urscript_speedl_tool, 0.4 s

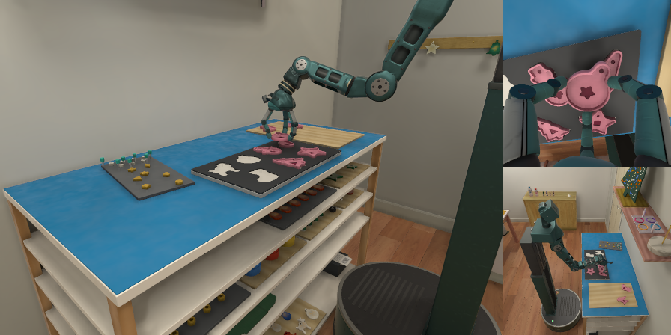R 107 270 1092, 1 100 0, 99 -1 15, 72, tips 0 -44 152, 38 22 152, -39 22 152. Base. Camera 1115, 0 34 94, 100 1 0

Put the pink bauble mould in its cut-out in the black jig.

speedl(in_tool([-0.179, -0.216, 0.000, 0.00, -0.01, -0.54]), a=5)
rq_move(157)
set_thumb([0.000, 0.000, 0.000])
set_index([0.000, 0.000, 0.000])
set_middle([0.000, 0.000, 0.000])
set_base([0.000, 0.000, 0.000])
